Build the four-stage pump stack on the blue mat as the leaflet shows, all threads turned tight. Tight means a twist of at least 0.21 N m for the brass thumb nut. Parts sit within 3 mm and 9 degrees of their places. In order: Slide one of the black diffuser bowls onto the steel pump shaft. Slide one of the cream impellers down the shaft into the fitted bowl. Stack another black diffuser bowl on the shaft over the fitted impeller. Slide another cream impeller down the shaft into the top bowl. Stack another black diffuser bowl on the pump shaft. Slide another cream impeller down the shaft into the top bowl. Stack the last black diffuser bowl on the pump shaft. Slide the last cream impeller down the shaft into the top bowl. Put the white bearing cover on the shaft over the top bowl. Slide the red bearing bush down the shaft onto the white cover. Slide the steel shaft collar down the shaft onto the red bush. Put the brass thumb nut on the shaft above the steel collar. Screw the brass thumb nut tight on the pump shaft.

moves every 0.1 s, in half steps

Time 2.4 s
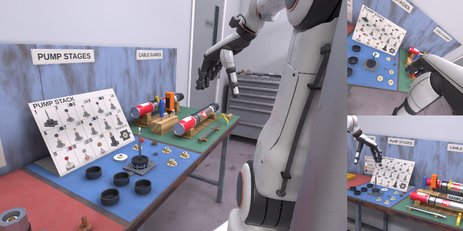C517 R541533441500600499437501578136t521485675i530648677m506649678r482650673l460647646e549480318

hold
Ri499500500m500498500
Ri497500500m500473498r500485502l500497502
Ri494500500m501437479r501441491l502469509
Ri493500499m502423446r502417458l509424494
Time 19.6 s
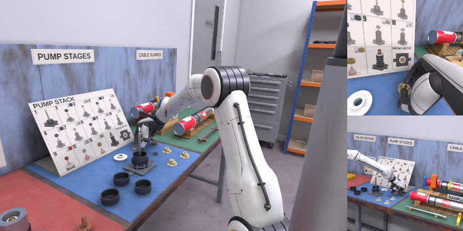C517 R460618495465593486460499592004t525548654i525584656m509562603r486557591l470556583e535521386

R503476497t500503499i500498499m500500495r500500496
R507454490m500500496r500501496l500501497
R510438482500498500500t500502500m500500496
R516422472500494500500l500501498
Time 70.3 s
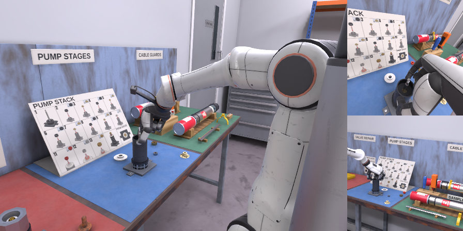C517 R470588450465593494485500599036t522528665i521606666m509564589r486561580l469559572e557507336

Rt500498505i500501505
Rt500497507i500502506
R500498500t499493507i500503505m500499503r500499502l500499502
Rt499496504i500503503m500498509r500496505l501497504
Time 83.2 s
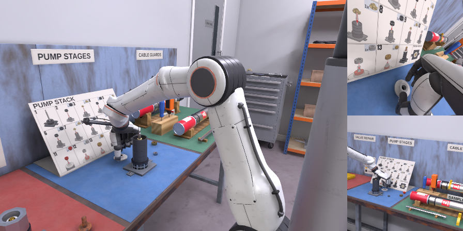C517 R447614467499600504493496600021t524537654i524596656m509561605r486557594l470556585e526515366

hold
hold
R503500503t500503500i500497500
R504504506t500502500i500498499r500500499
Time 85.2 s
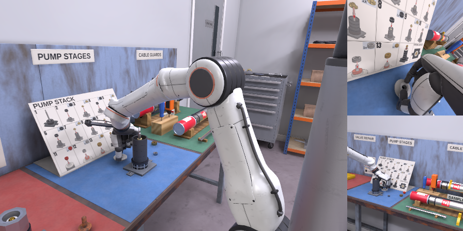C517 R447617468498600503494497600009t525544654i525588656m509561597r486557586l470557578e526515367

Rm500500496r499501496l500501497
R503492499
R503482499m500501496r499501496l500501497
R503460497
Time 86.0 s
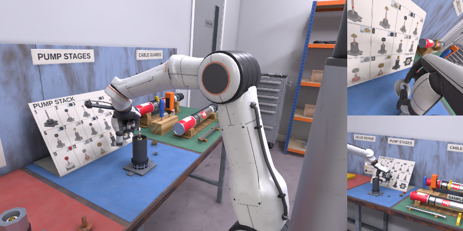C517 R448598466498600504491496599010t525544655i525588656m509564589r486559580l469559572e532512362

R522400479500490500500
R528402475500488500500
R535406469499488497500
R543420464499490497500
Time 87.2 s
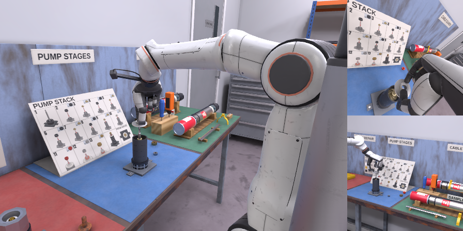C517 R472569450498600503476496597011t525544655i525588656m509564589r485561579l469559572e555507339

hold
hold
hold
R502502501
hold
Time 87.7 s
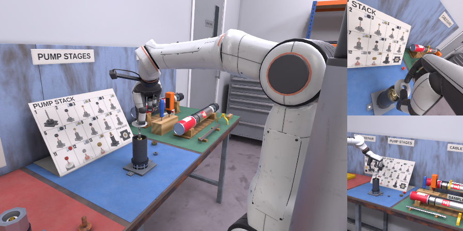C517 R472570450498600503476497597011t525544655i525588656m509564589r485561579l469559572e555507340

hold
R501498498
hold
hold
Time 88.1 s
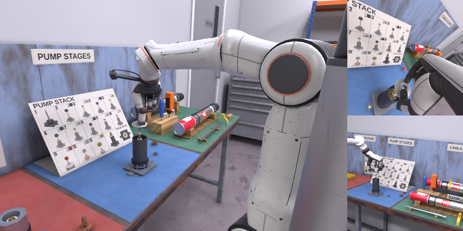C517 R472570450498600503476497597011t525544655i525588656m509564589r485561579l469559572e555507340

R501502498
R501506498
R501514498
R500522500
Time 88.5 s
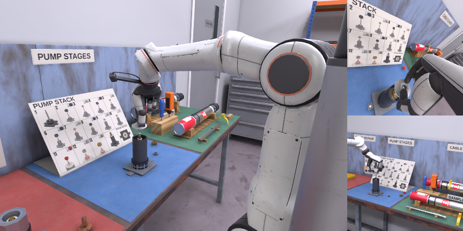C517 R472572450498600503476497597011t525544655i525588656m509564589r485561579l469559572e555507340

R500526500
R503526499
R503528499
R502532501
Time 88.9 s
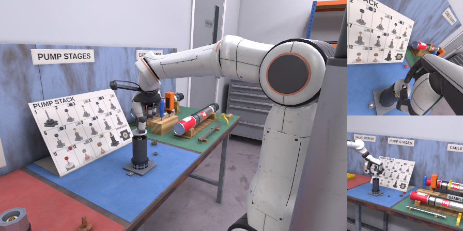C517 R472578450498600503476497597011t525544655i525588656m509564589r485561579l469559572e555507340

R500530500
R501524498
R503514499
R502506501
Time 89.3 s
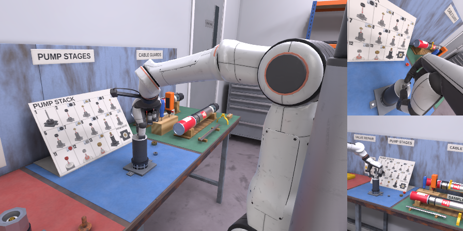C517 R472583450498600503476497597011t525544655i525588656m509564589r485561579l469559572e554507340

hold
hold
hold
Rt501505498i501495498
Rt500499500i500499500
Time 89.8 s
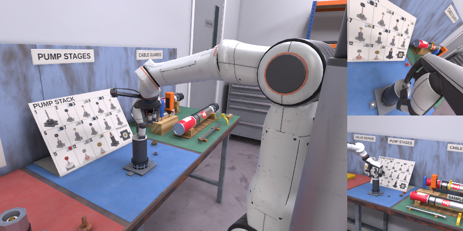C517 R472584450498600503476497597011t525544654i525588657m509564589r485561579l469559572e554507340

Ri500501500
Rt500498500i500502500
Rt500497500i500503500
Ri499504500m500498507r500498506l501498505
Rm500499508r500498505
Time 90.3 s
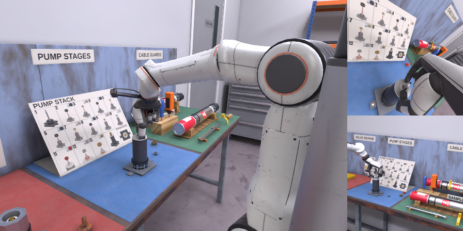C517 R472584450498600503476497597015t525541654i525591657m509563591r485560581l469559573e554507340

Rm500500508r500497510l501497508
Rm499500508l500499505
Rm499499507r500500505l500500504
R502492501t500498500i500502500m500499506r500500503l501500502
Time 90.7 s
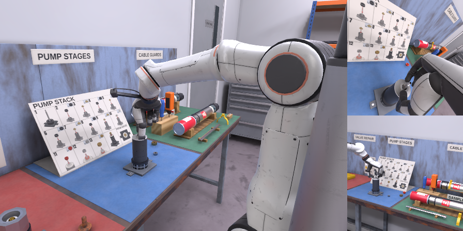C517 R472584450498600503476497597016t525541654i524593657m509562601r486557590l469556581e554507340

R505480504r500500503l501499503
R510470517l501500502
R517468537l501500502
R519476558499502502500r500500501
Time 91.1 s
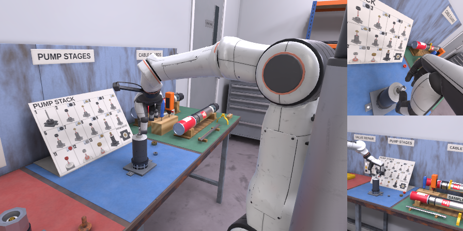C517 R474578454498600503476497597018t525539654i524595657m509562605r486557593l470556584e553507341

R517492572
R512512585501504503500
R501532591500506504500
R490548591500506504500
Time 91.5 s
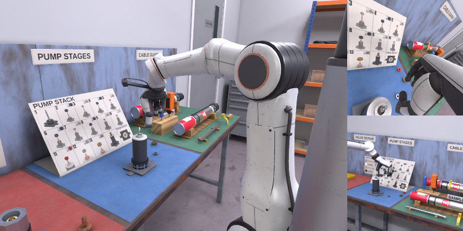C517 R475580472496600502479498598018t525539654i524595657m509562605r486557594l470556584e546508353

R483556586502504505500
R478562582504504506500
R475564581504506506500
R473566580502506505500
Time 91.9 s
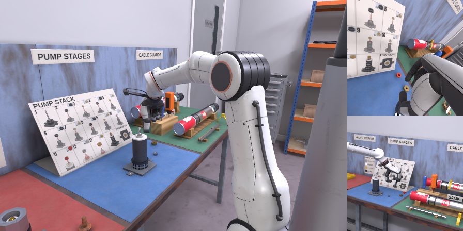C517 R470594491493600501482498598018t525539654i524595657m509562605r486557594l470556584e537513370

R472564577502504505500
R473566573502504505500
R475560563
R482550549503502503500
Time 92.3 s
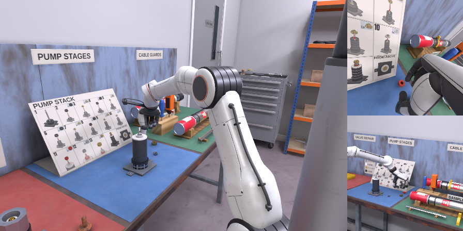C517 R465608507491600500485498599018t525539654i524595657m509562605r486557594l470556584e529522386

R488536529
R495520513
hold
R500500500
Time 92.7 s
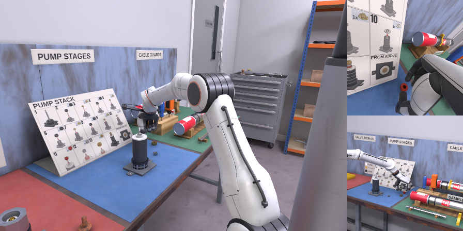C517 R463614511490599501485498599018t525539654i524595657m509562605r486557594l470556584e527526390

hold
R501500498
hold
hold
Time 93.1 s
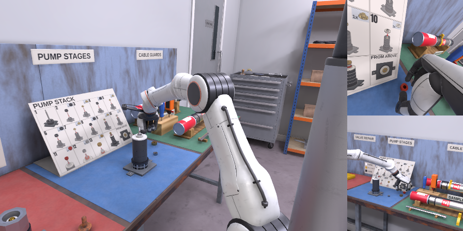C517 R463614511490599502485497599018t525539654i524595657m509562605r486557594l470556584e527526390

R500496496
hold
R501498498
hold
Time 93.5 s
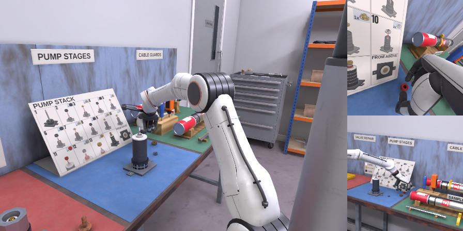C517 R463614511490599502485497599018t525539654i524595657m509562605r486557594l470556584e527526390

hold
R502502505502500501500
R504510510t500503500i500497500
R505516509t500502500i500498499r500500499
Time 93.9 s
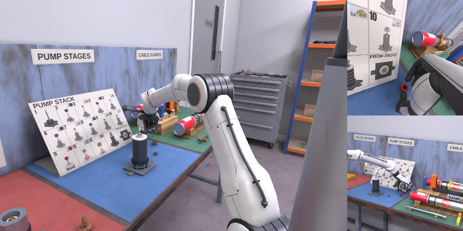C517 R463616513489599502485496599016t525540654i524593657m509562605r486557594l470556584e527526391

R502518505i500498500r500499500
R502512501i500498500r500500499
R501508498t500503499i501496499m500500497r500500497l500500497
R501504498t499503500i500496500m500500501r500501500l500500501
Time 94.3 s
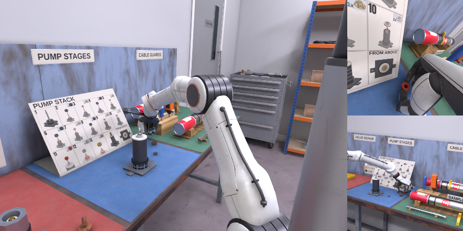C517 R463619513489599502485496599013t525542654i525590656m509562604r486557592l470556583e527527392

Rt499504500i500495500m500500501r500500501l500500501
Rt500503501i500496501
Rt500498500i500499500
Rt501500499i501498498m500500499r500500499l501500499
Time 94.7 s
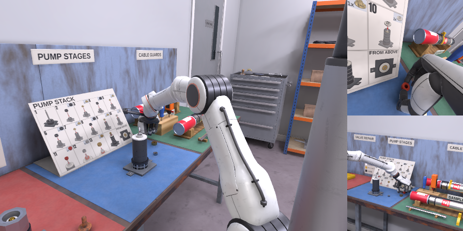C517 R463619513489599502485496599011t524543655i525588657m509561605r486557594l469556585e527527392

Rt501503498i501496497m500500496r500500496l501501496
R501496498t501505498m500499495
R502486496m500500495r500500496l501501496
R503472493t500506499i500495499m500500495r500500496l501501497
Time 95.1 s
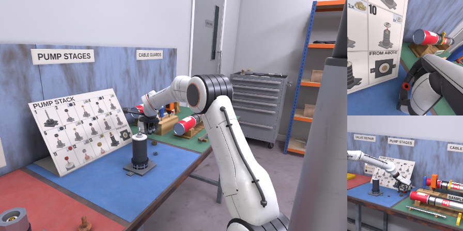C517 R463617513489599502485496599009t525544654i525587655m509561599r486557589l470557580e527527391

R505452478500498500500m500500496r500501496l501501497
R507434462500494500500i501495499m500500496r500501496l500501497
R509422447500488500500i501494498m500500496r500501496l500501497
R512420436500482500500t501506498m500500496r500501496l500501497
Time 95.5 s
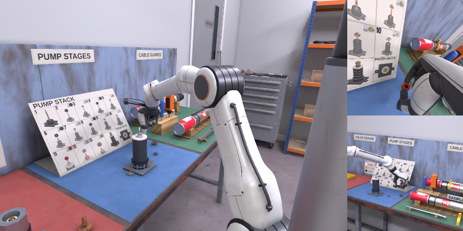C517 R465603504489599503479495598008t524545654i525587656m509561594r486558584l470558576e531521383

R513418427498478499500m500500496r500501496l500501497
R515420424498474499500
R514424421498472499500m500502498r499502498l500501498
R513428419496470498500
